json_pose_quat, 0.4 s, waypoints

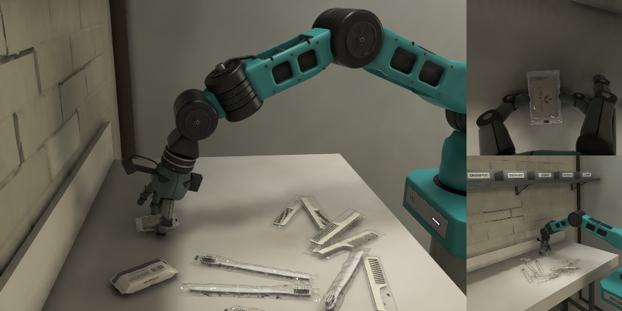R 713 141 5, 35 -6 -93, 20 -97 14, 38, tips 0 -27 107, 19 73 118, 0 26 109, -19 74 118. Camera 628 964 416, -7 -94 -32, -100 8 0
{"arm": {"position": [0.713, 0.141, 0.005], "rotation": [0.052, 0.977, 0.111, 0.175], "gripper": 0.038, "thumb": [0.000, -0.027, 0.107], "index": [0.019, 0.073, 0.118], "middle": [0.000, 0.026, 0.109], "ring": [-0.019, 0.074, 0.118]}}

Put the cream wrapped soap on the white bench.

{"arm": {"gripper": 0.040, "thumb": [0.000, -0.028, 0.107], "middle": [0.000, 0.027, 0.109], "ring": [-0.019, 0.073, 0.118]}}
